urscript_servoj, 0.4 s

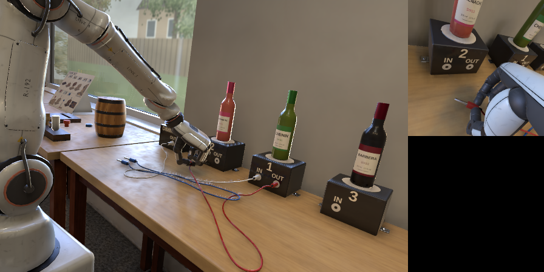R joints -2 0 123 -51 35 75, 612 -29 24, 15 14 -98, 70 -71 0, 0, tips 24 54 154, 26 80 156, 9 63 90, -14 59 80, -31 59 73. Torso joints 339. Base. Camera -134 -574 348, 81 55 -21, 58 -80 13
servoj([-0.0378, -0.0021, 2.1414, -0.8895, 0.6102, 1.3019])
rq_move(255)
set_thumb([0.024, 0.054, 0.154])
set_index([0.026, 0.080, 0.156])
set_middle([0.009, 0.063, 0.090])
set_ring([-0.014, 0.059, 0.080])
set_little([-0.031, 0.059, 0.073])
set_torso([0.339])
set_base([0.000, 0.000, 0.0000])

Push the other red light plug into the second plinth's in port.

servoj([-0.1515, 0.0463, 2.0588, -1.0455, 0.9013, 1.5600])
set_thumb([0.027, 0.074, 0.142])
set_index([0.030, 0.060, 0.144])
set_middle([0.009, 0.064, 0.089])
set_ring([-0.015, 0.061, 0.079])
set_little([-0.030, 0.059, 0.072])
set_base([0.000, 0.000, 0.0004])
